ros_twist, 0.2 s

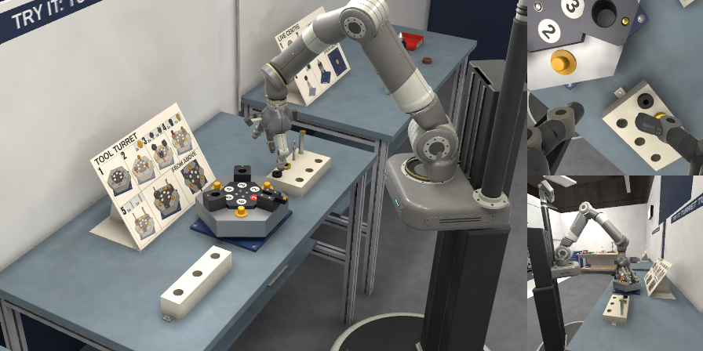R 451 -285 954, 0 0 -100, 19 -98 0, 61, tips 0 -51 176, 30 125 157, 0 33 160, -30 125 157. Base. Camera 699 1713 2133, -9 -84 -53, -99 10 1

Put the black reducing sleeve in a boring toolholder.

twist: {linear: {x: -0.029, y: -0.146, z: -0.064}, angular: {x: 0.01, y: 0.01, z: 0.64}}
gripper: {position: 0.049}
thumb: {thumb_x: 0.000, thumb_y: 0.038, thumb_z: -0.054}
index: {index_x: 0.000, index_y: 0.000, index_z: 0.000}
middle: {middle_x: 0.000, middle_y: 0.000, middle_z: 0.000}
ring: {ring_x: 0.000, ring_y: 0.000, ring_z: 0.000}
cmd_vel: {linear: {x: 0.000, y: 0.000}, angular: {z: 0.00}}
